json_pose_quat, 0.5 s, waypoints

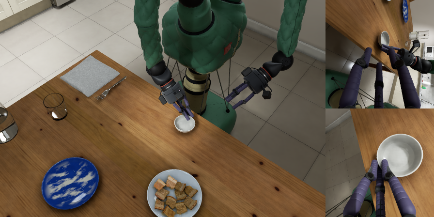R 266 -463 28, 74 0 -67, 7 -99 8, 11. L 385 -360 121, -33 -79 -52, -7 -53 84, 40. Camera 672 -1105 1000, -41 48 -78, 76 65 0
{"right": {"position": [0.266, -0.463, 0.028], "rotation": [0.022, 0.913, 0.048, 0.404], "gripper": 0.011}, "left": {"position": [0.385, -0.360, 0.121], "rotation": [0.470, 0.866, -0.109, -0.129], "gripper": 0.040}}

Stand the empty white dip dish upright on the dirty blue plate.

{"right": {"position": [0.264, -0.467, 0.058], "rotation": [0.024, 0.913, 0.053, 0.404], "gripper": 0.007}, "left": {"rotation": [0.470, 0.866, -0.112, -0.128]}}
